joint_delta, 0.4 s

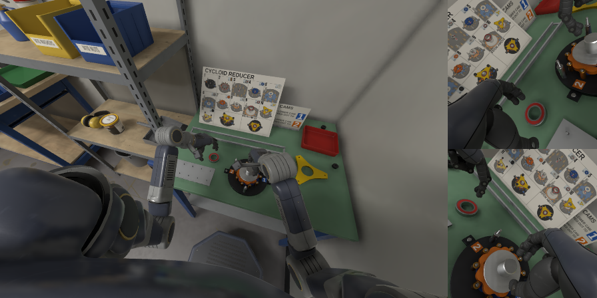R joints -7 14 -27 112 -4 -89 19, 426 -12 97, 0 2 -100, 96 29 0, 40, tips 15 20 125, 24 74 126, 6 74 126, -10 41 66, -21 40 59. L joints 35 11 -23 108 30 -87 -30, 456 198 72, 1 -7 -100, -88 47 -4, 67, tips 15 -9 125, 23 -92 126, 6 -91 126, -10 -40 65, -21 -39 59. Torso joints 631. Base. Head 16 54. Camera 104 21 643, 56 16 -81, 28 -96 0

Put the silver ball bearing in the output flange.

R654421610614690483258500t500499500m500500500r500500500l500499501 L456509470438431575534501t500503500i500502500m500502500r500500500l500500501
